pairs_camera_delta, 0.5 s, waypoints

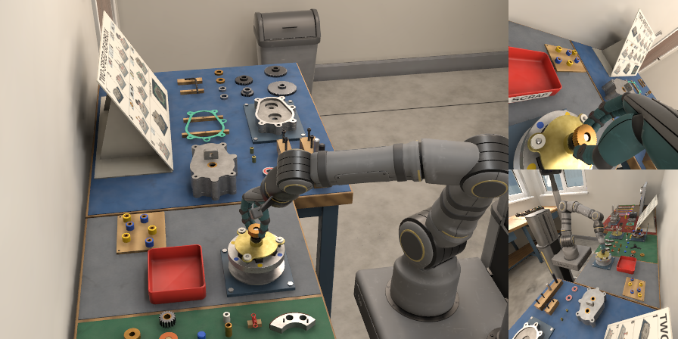R 5 114 1371, 1 83 56, -54 -46 70, 23, tips 14 21 104, 20 57 105, 8 57 105. Base. Camera 979, -1 -83 -56

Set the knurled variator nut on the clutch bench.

position x=+0 y=-1 z=-1 rotation rx=-0.7 ry=-61.4 rz=-41.4 grip=-14 thumb thumb_x=-1 thumb_y=+7 thumb_z=-2 index index_x=-1 index_y=-4 index_z=-1 middle middle_x=-3 middle_y=-4 middle_z=-1 | base forward=+0 left=+0 turn_left=+0.0
